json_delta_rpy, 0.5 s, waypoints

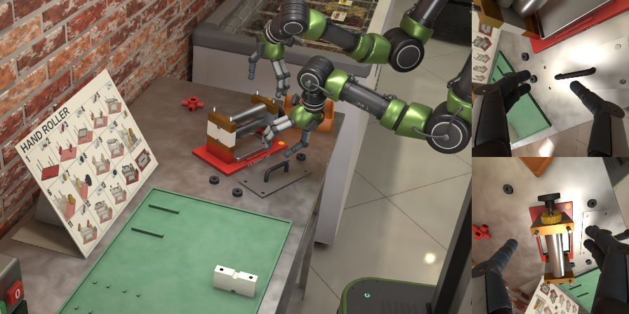R 579 -108 1036, 0 -1 -100, -75 66 -1, 106, tips 0 -62 145, 12 61 146, -12 61 147. L 524 84 946, 55 11 -83, -74 -39 -54, 62, tips 0 40 145, 12 -39 147, -12 -39 146. Base. Camera 531 1581 1859, 6 -84 -54, -99 -11 7

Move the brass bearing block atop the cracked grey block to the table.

{"right": {"position": {"x": -0.6, "y": 0.3, "z": -0.4}, "thumb": {"thumb_x": 0.0, "thumb_y": -0.2, "thumb_z": -0.4}, "index": {"index_x": 0.0, "index_y": -0.6, "index_z": -0.5}, "middle": {"middle_x": 0.0, "middle_y": -0.6, "middle_z": -0.4}}, "left": {"position": {"x": 5.0, "y": 8.6, "z": 12.0}, "rotation": {"roll": 5.7, "pitch": -1.7, "yaw": -43.7}, "thumb": {"thumb_x": 0.0, "thumb_y": 0.1, "thumb_z": 0.0}, "index": {"index_x": 0.0, "index_y": 0.1, "index_z": -0.1}, "middle": {"middle_x": 0.0, "middle_y": 0.2, "middle_z": -0.1}}, "base": {"forward": 0.1, "left": 0.0, "turn_left": 0.0}}
